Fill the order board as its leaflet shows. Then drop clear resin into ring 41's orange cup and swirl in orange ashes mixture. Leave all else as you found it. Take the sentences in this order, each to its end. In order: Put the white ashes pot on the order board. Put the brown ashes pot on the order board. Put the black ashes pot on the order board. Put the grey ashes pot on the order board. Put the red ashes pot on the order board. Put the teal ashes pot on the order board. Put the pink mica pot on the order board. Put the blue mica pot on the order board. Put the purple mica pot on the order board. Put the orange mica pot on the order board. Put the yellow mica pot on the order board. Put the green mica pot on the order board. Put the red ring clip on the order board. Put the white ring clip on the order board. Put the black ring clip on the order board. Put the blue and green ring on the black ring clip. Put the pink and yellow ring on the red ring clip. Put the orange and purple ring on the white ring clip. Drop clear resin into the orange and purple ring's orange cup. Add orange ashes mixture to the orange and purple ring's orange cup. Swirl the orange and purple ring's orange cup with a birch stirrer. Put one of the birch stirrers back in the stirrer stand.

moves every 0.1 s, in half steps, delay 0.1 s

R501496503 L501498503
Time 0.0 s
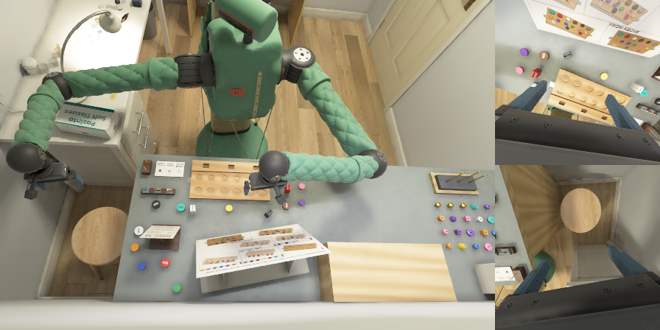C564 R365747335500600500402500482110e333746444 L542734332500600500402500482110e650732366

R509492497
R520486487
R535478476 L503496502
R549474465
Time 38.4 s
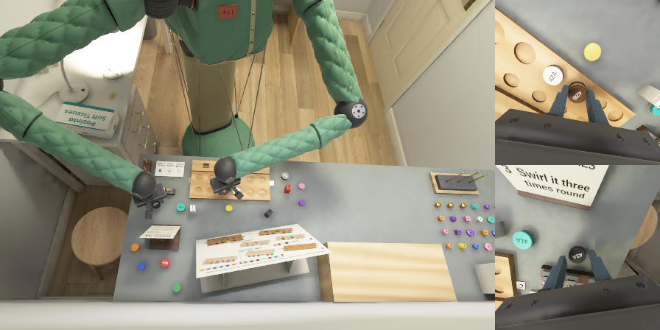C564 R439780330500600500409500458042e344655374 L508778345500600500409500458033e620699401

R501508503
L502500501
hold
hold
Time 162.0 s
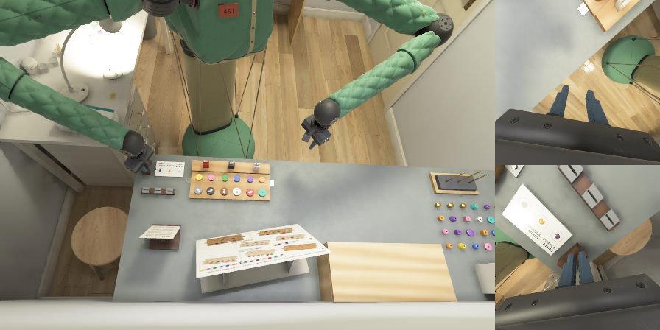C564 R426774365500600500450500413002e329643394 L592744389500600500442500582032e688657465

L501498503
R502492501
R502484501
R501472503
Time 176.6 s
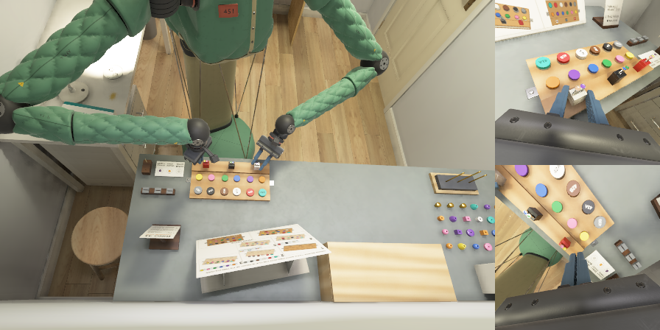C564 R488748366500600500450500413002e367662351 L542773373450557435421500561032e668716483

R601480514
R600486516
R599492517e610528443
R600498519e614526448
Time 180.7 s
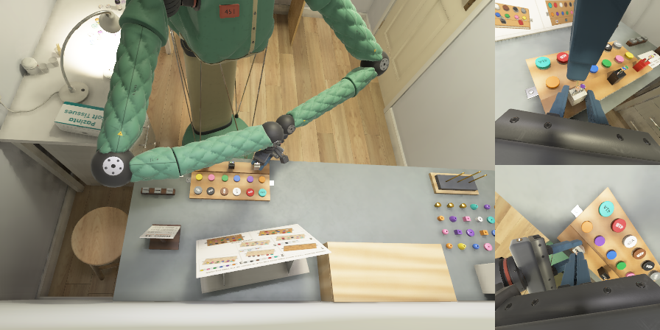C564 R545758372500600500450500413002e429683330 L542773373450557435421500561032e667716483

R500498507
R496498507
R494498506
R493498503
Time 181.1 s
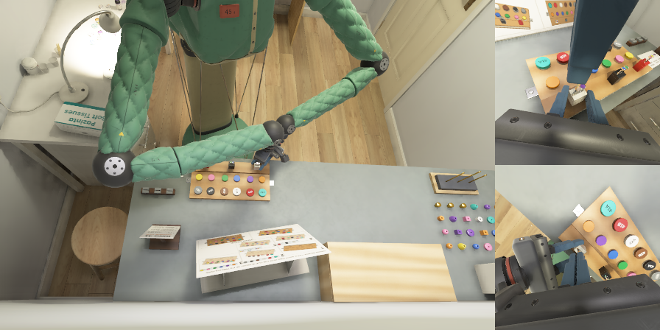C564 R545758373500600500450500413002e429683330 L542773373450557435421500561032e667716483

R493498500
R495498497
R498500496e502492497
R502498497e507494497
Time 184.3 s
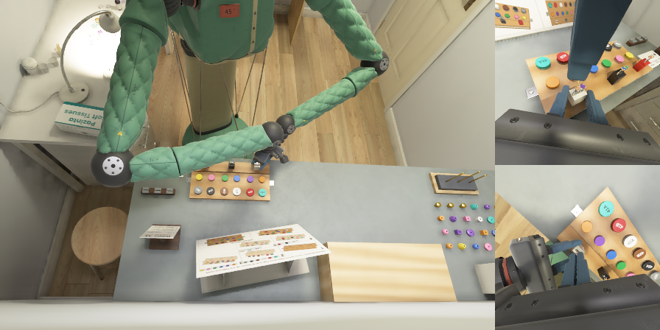C564 R545758372500600500450500413002e429682330 L542773373450557435421500561032e667716483

R501498503
hold
hold
hold
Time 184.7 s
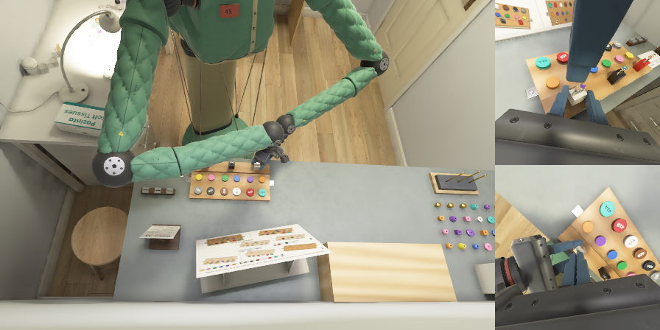C564 R545758373500600500450500413002e429682330 L542773373450557435421500561032e667716483

hold
R499500502
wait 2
R499496502 L502498501500500500517
R499490502
R499484502
R494480501 L499496504
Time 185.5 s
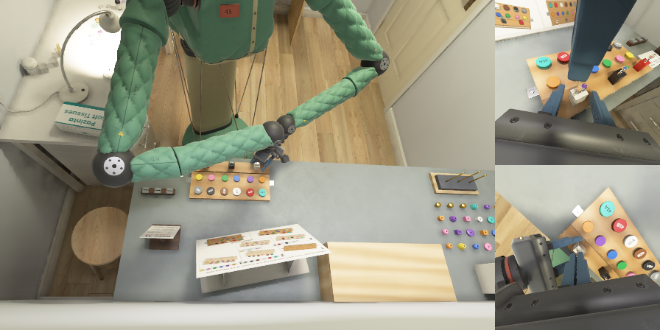C564 R546757373500600500450500413002e429682329 L542773373450557435421500561049e668716483

R484476499 L506484516
R468476493e472478498 L517472528501500498500
R446478488e446474502 L534462535505502496500
R425484484e418474511 L547460534510504492500
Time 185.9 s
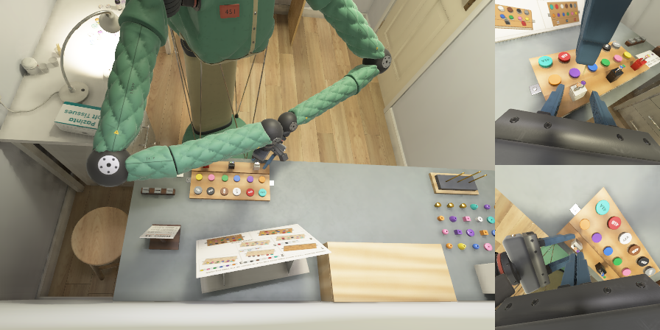C564 R541752371500600500450500413002e422677329 L545770377450558436421500561049e672710487

R410488481 L553462525517506485500e545420487
R402492478 L554468517523510479500e539418471
R401494480 L552472513525512476500
R400494481 L551472510525512476500
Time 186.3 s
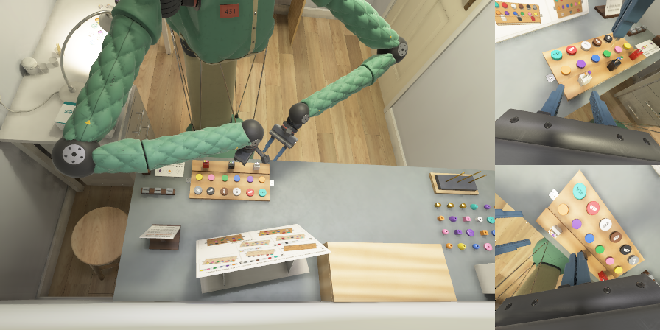C564 R521750367500600500450500413002e399671335 L557762382455572447424500565049e681693483

R400496484 L544474510524510478500
R400498489e401468547 L537480510520508480500
R399498493e408466552 L526484508514508486500
R398498495e408468559 L520488506511506491500
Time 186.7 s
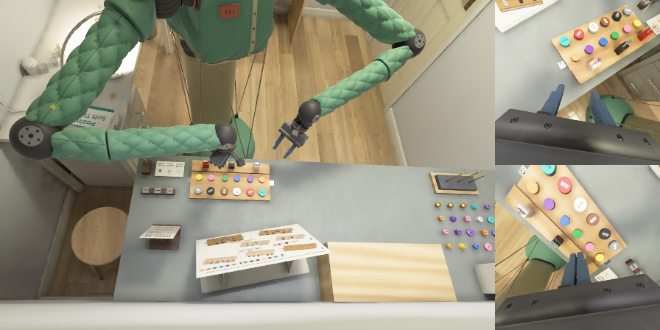C564 R499750363500600500450500413002e375664346 L566758384464585463429501570049e685680477

R400500499e410468563 L512492503507502493500
R399500500e411466568 L506496502
R399502505e416464572 L503498502
R401504509
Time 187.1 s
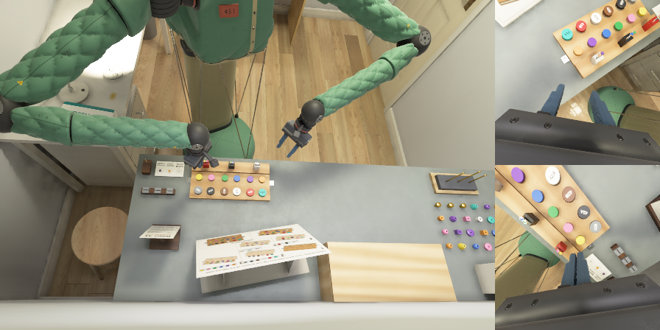C564 R477750361501600500450500413002e354656362 L569756385466588467430500572049e686678476

R404506508 L501498503
R404508511
R404512511
R406518512
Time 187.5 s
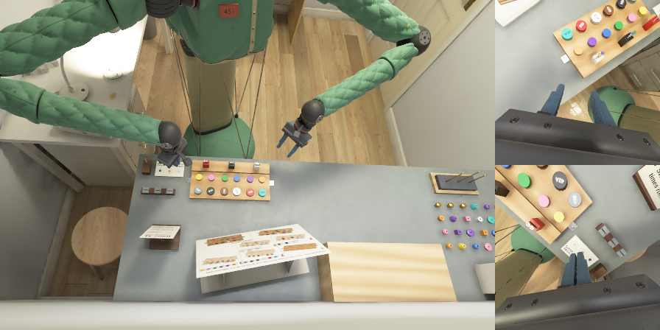C564 R455752363500600500450500413002e337648381 L569756385466588467430500572049e686678476

R404524511
R409526511
R420530509
R435530507
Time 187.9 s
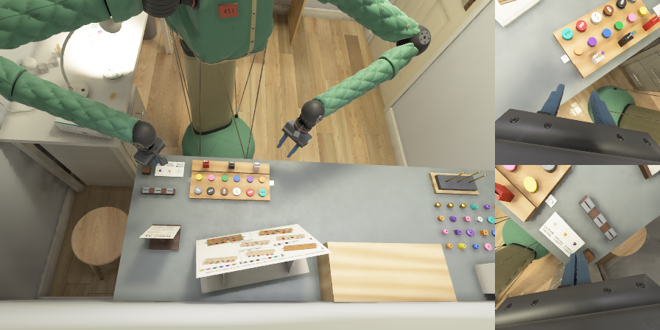C564 R434758365500600500450500413002e328641396 L569756385467588467430500572049e686678476

R458528506
R476524503
R492516502
R498508503
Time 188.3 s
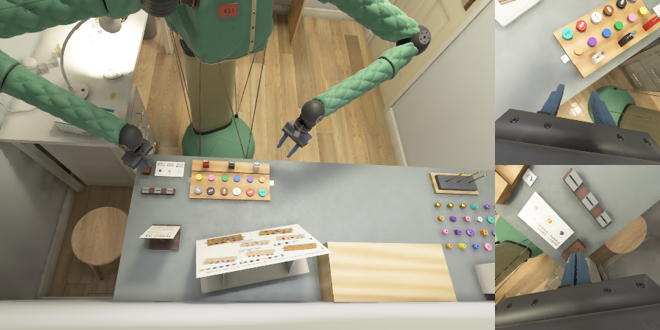C564 R426765365500600500450500413002e327639399 L569757385466588467430500572049e686678475

hold
R501498503
hold
hold
hold
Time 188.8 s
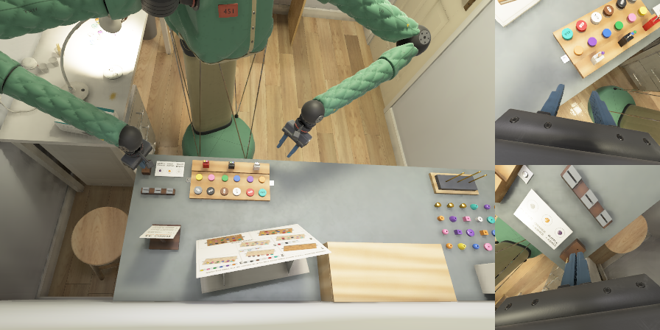C564 R425766365500600500450500413002e327640399 L569756385466588467430500572049e686678475

hold
hold
R503496502
hold
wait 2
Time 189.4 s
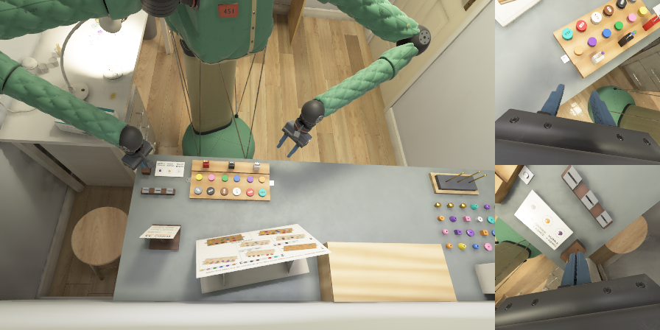C564 R426766365500600500450500413002e327640399 L569756385466588467430500572049e686678475

R501500503
R501504503
R501508503
R502506501
R502504501
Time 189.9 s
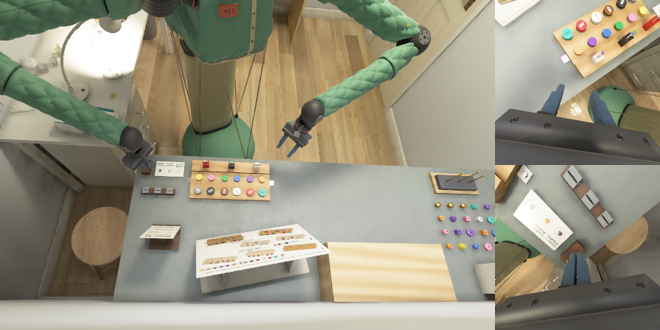C564 R426768365500600500450500413002e327641397 L569756385467588467430500572049e686678475

R501504503
R501506503
R501506503
R501508503
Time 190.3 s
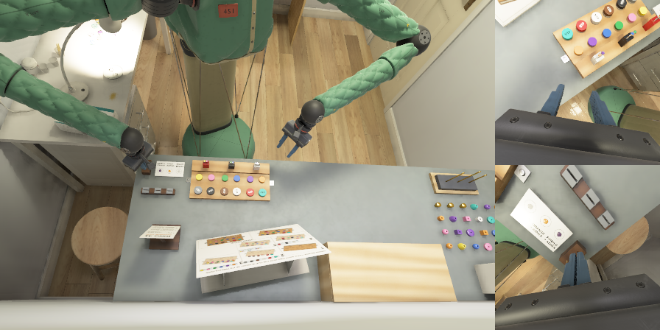C564 R426769365500600500450500413002e328641397 L569756385466588467430500572049e686678475

R502508504
R502508504
R501508503
R501508503
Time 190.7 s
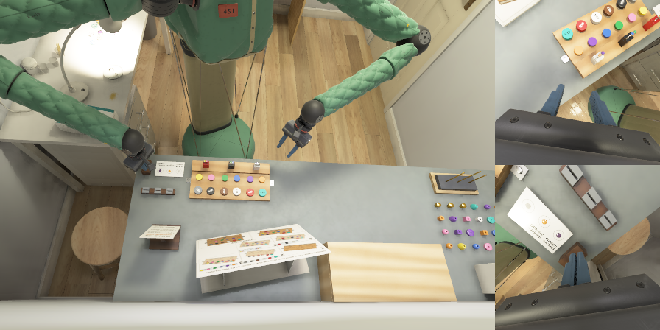C564 R426772365500600500450500413002e329642395 L569756385466588467430500572049e686678475

R501506503
R501504503
hold
hold
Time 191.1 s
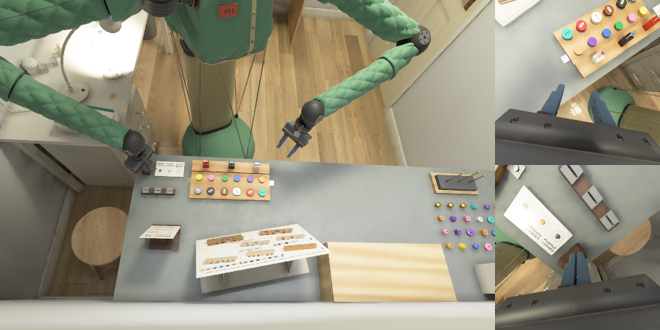C564 R426773365500600500450500413002e329643394 L569756385466588467430500572049e686678475

R501498503500500500530
hold
hold
hold
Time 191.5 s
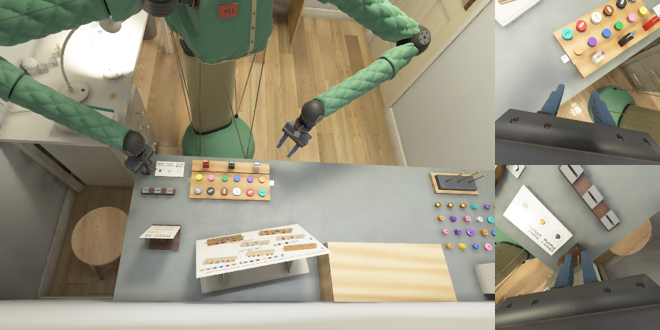C564 R426774365500600500450500413032e329643394 L569756385466588467430500572049e686678476

R501496503
R501482503
R501462503
R501440503
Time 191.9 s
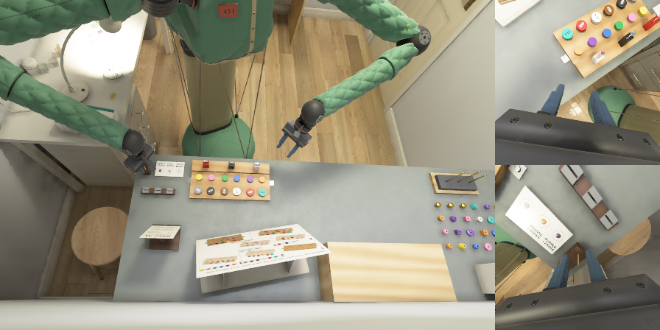C564 R426770365500600500450500413032e328641396 L569757384466588467430500572049e686678475

R501422503
R501418503e483478537
R502422501e485484533
R502436501e487490527
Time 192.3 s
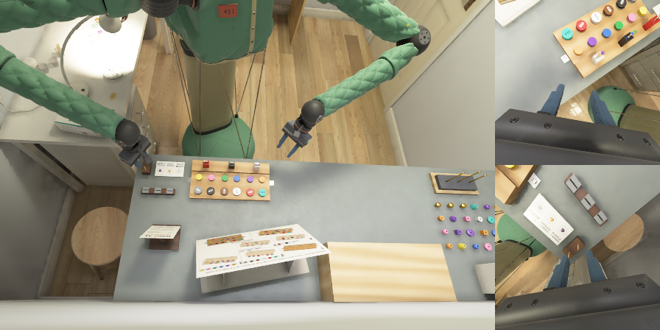C564 R426753365500600500450500413032e324636406 L569757385466588467430500572049e686678476

R502452501
R501472503
R499482502
R501490503
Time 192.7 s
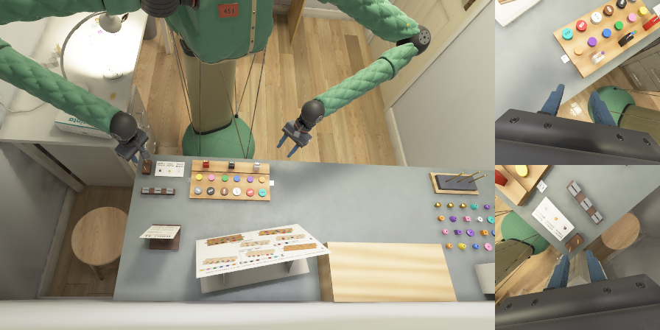C564 R426746365500600500450500413032e322634410 L569757384466588467430500572049e686678475

hold
hold
R502496501
hold
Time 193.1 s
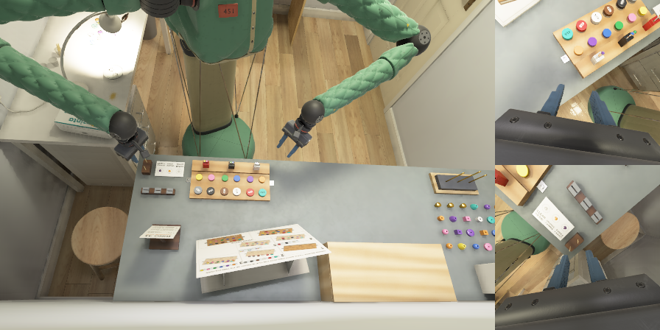C564 R426746365500600500450500413032e322634410 L569756385466588467430500572049e686678475

hold
hold
hold
hold
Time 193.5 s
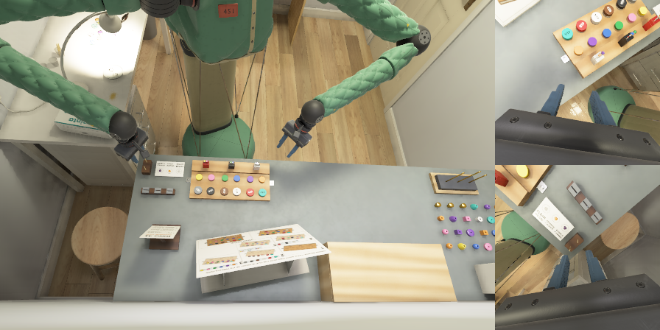C564 R426746365500600500450500413032e322634410 L569756385466588467430500572049e686678475

done
